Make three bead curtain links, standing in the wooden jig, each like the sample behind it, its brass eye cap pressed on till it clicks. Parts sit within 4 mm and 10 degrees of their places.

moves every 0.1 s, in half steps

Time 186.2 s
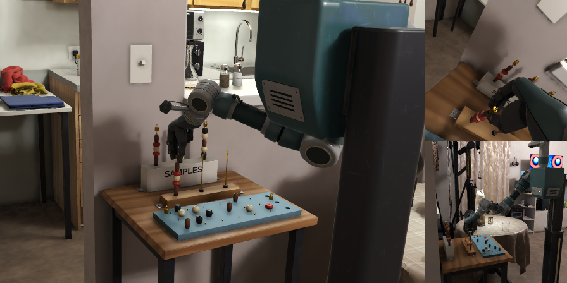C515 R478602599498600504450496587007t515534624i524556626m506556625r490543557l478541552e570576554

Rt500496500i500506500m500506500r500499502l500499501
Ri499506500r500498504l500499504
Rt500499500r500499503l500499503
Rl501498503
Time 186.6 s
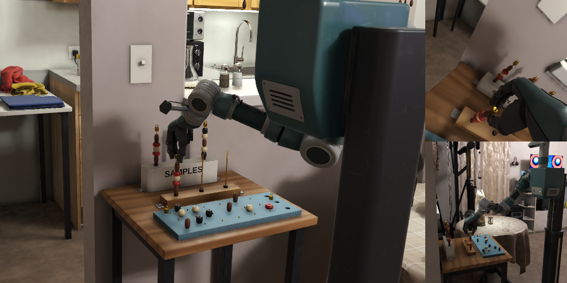C515 R478602598498600504450496587016t515531624i524563626m506561625r490541560l479539556e570576554

Rm500501500r500500502l501498503
hold
R500496497r500500502
R500492497r500500502l500500501
R500490497r500500502l500500501
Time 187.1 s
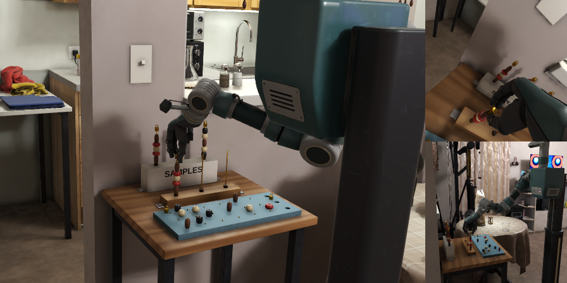C515 R477601598498600504450496587016t515531624i523563626m507562625r490541563l479538558e570576554

R500492497r500500502
Rr500500502l500501501
hold
Rr500499501
Rt500503500i500496500m500498500
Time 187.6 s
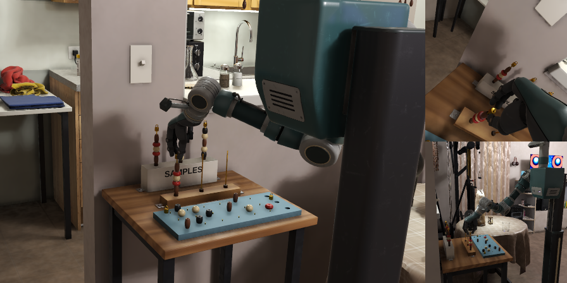C515 R478601598498600504450496587016t515531624i523562626m507562625r490540566l478539559e570575555

Rt500505500i500494500m500496500
Ri500494499m500496500
Rt500504500i500493499m500495500
Rt500504500i500494500m500495500
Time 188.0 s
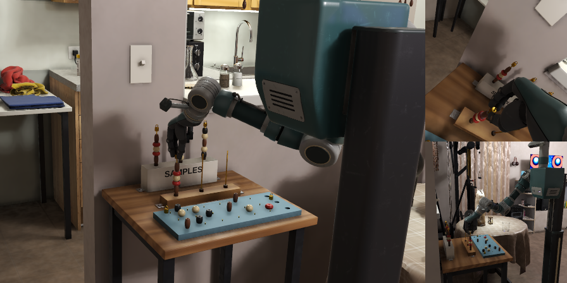C515 R478601598498600504450496587006t515535625i524555626m507557625r490540566l478539559e570575555

Rt500499500i500501500m500495500
Rt501505498i499499499m500499499
Rt501508497i499498498r500500497l501500498
Rt501507498i500498499
